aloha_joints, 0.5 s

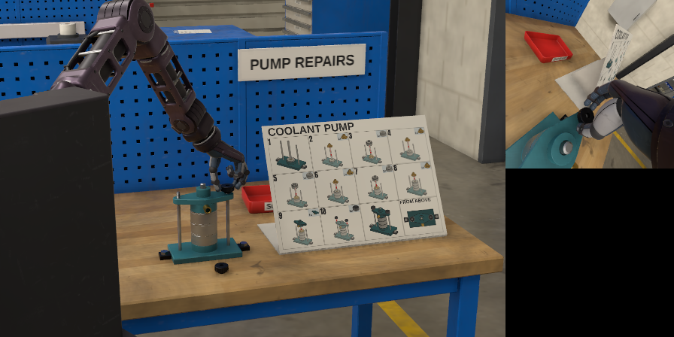R joints -33 134 -61 96 94 -13 123, 190 -661 159, 0 -1 -100, -31 -95 0, 32, tips 12 17 104, 20 61 105, 5 62 105, -8 34 54, -18 33 48. Torso joints 675. Base. Camera -1010 488 712, 67 -68 -30, -72 -70 0
[-0.569, 2.342, -1.066, 1.677, 1.649, -0.226, 2.142, 0.39, 0.012, 0.017, 0.104, 0.020, 0.061, 0.105, 0.005, 0.062, 0.105, -0.008, 0.034, 0.054, -0.018, 0.033, 0.048, 0.675, 0.000, 0.000, 0.000]

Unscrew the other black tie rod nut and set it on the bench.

[-0.598, 2.179, -0.787, 1.304, 2.222, -0.985, 2.173, 0.30, 0.013, 0.024, 0.104, 0.020, 0.058, 0.105, 0.005, 0.057, 0.105, -0.008, 0.034, 0.055, -0.017, 0.033, 0.050, 0.675, 0.000, 0.000, 0.000]
